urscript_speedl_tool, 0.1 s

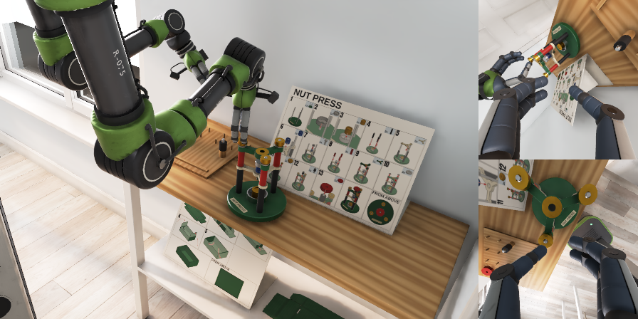R 41 543 958, 0 100 1, -14 1 -99, 34, tips 0 -26 145, 12 25 146, -12 25 146. L -37 524 1160, 58 53 -61, 21 63 75, 32, tips 0 25 146, 12 -24 147, -12 -24 147. Base. Camera 770, 4 55 84, 100 -7 0

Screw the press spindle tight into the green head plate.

speedl(in_tool([-0.014, 0.210, 0.094, 0.06, 0.01, 0.20]), a=5) # right
rq_move(184) # right
set_thumb([0.000, 0.000, 0.000]) # right
set_index([0.000, 0.000, 0.000]) # right
set_middle([0.000, 0.000, 0.000]) # right
speedl(in_tool([0.021, 0.084, 0.086, -0.94, 0.68, -0.15]), a=5) # left
rq_move(190) # left
set_thumb([0.000, 0.000, 0.000]) # left
set_index([0.000, 0.000, 0.000]) # left
set_middle([0.000, 0.000, 0.000]) # left
set_base([0.000, 0.000, 0.00])
